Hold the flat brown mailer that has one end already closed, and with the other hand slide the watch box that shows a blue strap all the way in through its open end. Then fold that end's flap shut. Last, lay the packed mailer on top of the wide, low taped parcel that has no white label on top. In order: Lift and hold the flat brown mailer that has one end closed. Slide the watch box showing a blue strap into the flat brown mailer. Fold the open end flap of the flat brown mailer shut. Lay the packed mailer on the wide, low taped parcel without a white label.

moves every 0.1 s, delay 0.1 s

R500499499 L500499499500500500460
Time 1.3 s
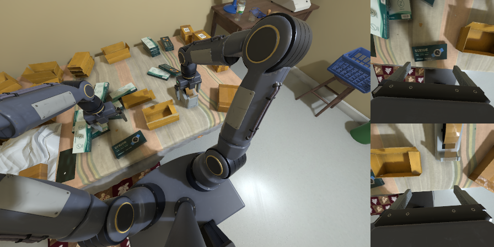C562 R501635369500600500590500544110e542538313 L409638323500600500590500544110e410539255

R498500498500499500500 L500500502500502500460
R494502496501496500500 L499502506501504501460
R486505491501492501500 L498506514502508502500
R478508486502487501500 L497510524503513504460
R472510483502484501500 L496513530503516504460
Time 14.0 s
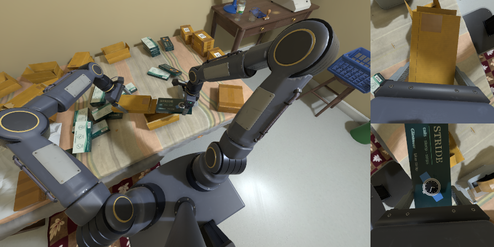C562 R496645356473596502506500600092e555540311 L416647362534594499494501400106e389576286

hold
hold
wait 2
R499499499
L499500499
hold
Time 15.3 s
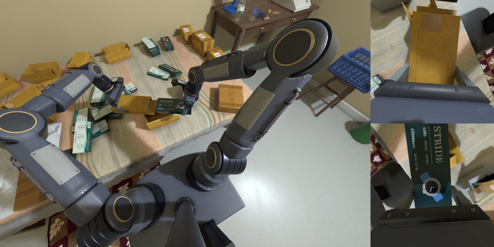C562 R494645355472596502506500600092e555540312 L416647361534594498493500400106e389576286

R480505501
R480505500
R480503500
R479501501e491506514
R476500501
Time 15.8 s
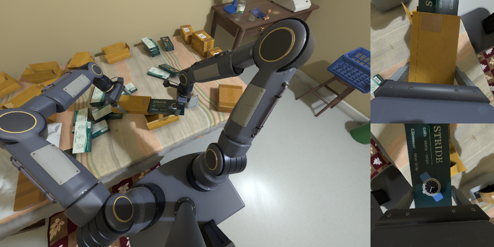C562 R484648356472596502506500600092e551542318 L416647361534594498493500400106e389575286

R469499501501500501500
R461499501
R458499502
R457499502
R459499502
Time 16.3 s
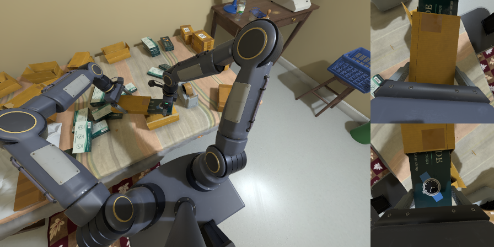C562 R464648357472596502506500600092e538546327 L416647361534594498493500400106e389575285

R461499502
R469499502
R480499501500500500514
R490499500
hold
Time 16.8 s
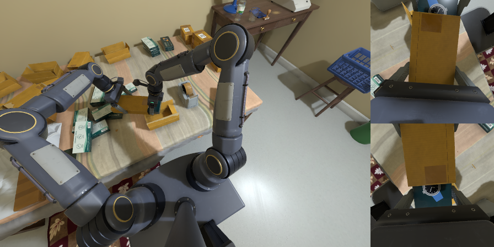C562 R450648358472596502506500600092e528550331 L416647361534594498493500400106e389575285

hold
hold
hold
R502499499500500501500
R507499499500500505500
R512499499501500510500
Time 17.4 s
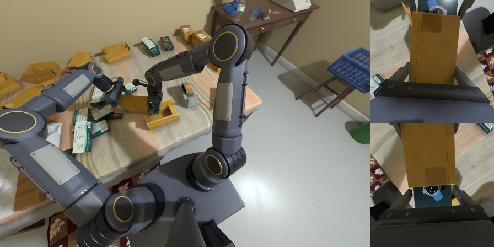C562 R450648358472596502506500600106e528550331 L416647361534594498493500400106e389575285

R518499498501500514500
R521498497501500516500
R521497498501500517500
R520497498501500516500
R518498498501500514500
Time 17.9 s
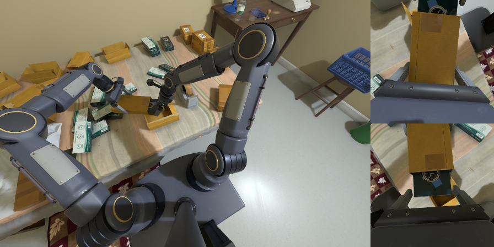C562 R458647358450586504507500600106e545550330 L416647361534594498493500400106e389575286

R516498498501500512500
R510498499500500508500
hold
R500500499500500501500
R500500499
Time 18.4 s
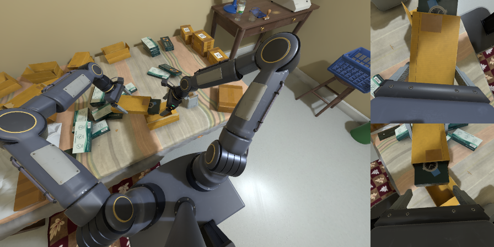C562 R465647357436577504507500600106e560555330 L416647361534594498493500400106e389575286

hold
hold
R500499499500500500462
hold
hold
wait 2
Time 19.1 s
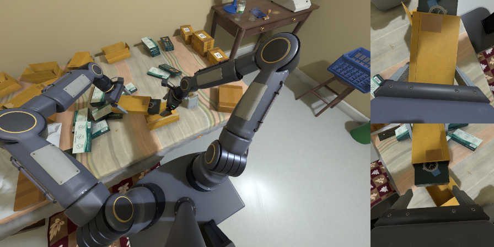C562 R465647357436576504507500600096e560555330 L416647361534594498493500400106e389575286

hold
hold
hold
R496499500
R488500501500500501500
R479500501500500502500
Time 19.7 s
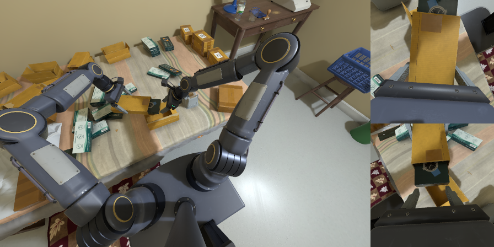C562 R464647357436576504507500600068e560555331 L416647361534594498493500400106e389575286

R474500501500500503500
R472499501500500503500
R475499502
R481499501501500502500
R488500500
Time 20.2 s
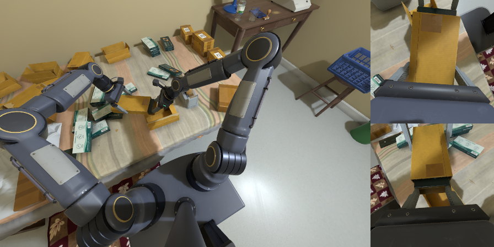C562 R452647358433574504507501600068e551557336 L416647361534594498493500400106e389575285

R494500500
R497499500
R498499499
R499499499
R504499499500500501500
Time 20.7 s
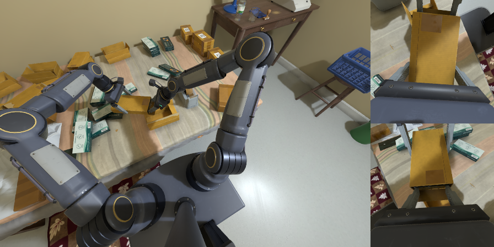C562 R448647359432573505507500600068e548558338 L416647361534594498493500400106e389575285

R511498499500500503500
R518499498500500503500
R521501498
R519506498
R516512498
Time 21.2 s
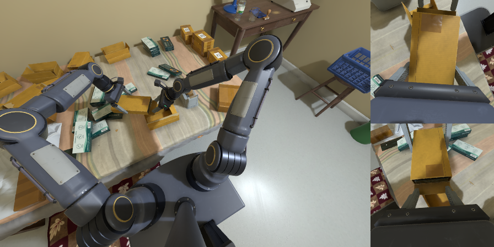C562 R454647358429571505507500600068e556560337 L416647361534594498493500400106e389575285

R510516498
R502516499
R495510500
R490503500
R489493500
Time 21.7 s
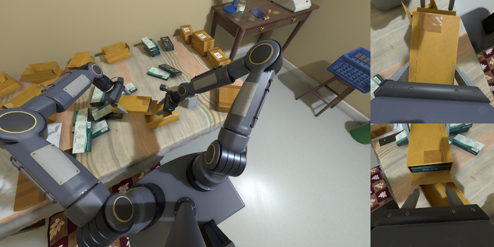C562 R457654358429571505507500600068e558564340 L416647361534594498493500400106e389575285

R492486500
R494483499
R492484499
R491487500
R491491500
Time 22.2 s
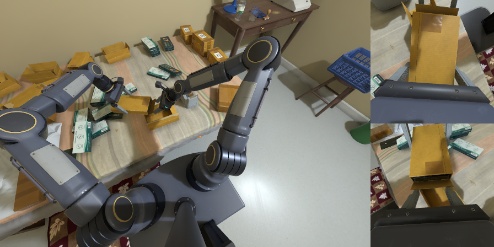C562 R453648358429571505507500600068e555560338 L416647361534594498493500400106e389575285

R493495500
R494497500
R496498500
R497498499
R498499499
